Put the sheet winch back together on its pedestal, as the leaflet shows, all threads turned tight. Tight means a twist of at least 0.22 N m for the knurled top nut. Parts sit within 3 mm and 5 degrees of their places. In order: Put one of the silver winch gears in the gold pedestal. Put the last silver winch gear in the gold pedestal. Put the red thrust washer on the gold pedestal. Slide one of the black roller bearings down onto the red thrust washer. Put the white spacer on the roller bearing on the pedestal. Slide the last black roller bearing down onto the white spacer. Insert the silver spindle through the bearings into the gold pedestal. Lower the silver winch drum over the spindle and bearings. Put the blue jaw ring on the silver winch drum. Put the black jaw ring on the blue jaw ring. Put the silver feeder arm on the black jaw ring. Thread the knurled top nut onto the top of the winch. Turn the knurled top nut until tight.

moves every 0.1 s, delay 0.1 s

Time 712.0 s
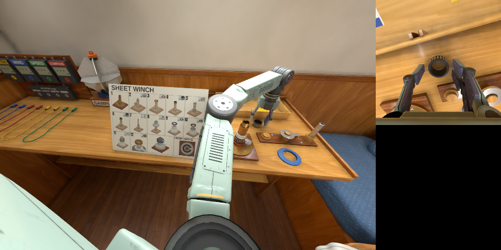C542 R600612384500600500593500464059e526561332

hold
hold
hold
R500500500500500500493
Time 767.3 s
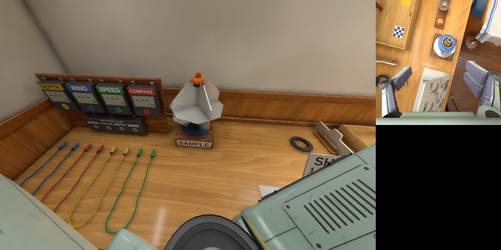C542 R678543271534594497512492401111e580532272

R471487543498505501500
R466495536498503500500
R463501528498502498500e460505560
R460507527499502498500e458511558
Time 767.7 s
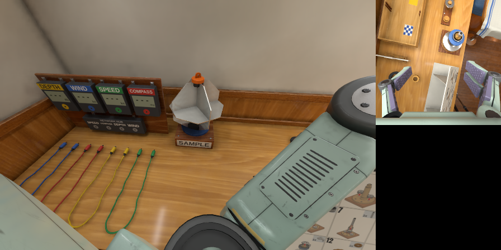C542 R666539288535594493507490401111e570530288

R459511529e459513549
R464519531500502502500
R471527534501502505500
R479535536501502507500
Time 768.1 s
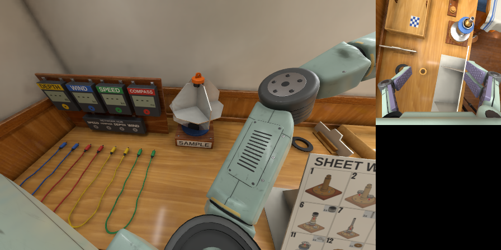C542 R650545300535593492504490401111e553535310

R485540536502502508500
R489542535503502509500
R492543533503503509500
R494543533502503508500
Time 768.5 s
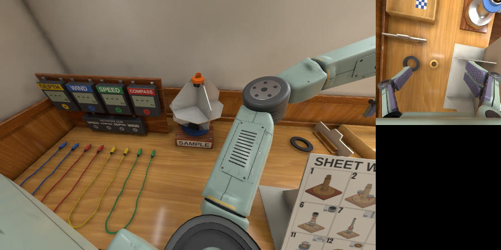C542 R644562315524597494502494400111e548542317

R494544534502503507500e501515507
R495543533502503507500e502514505
R496544533502503507500
R497544532503503506500
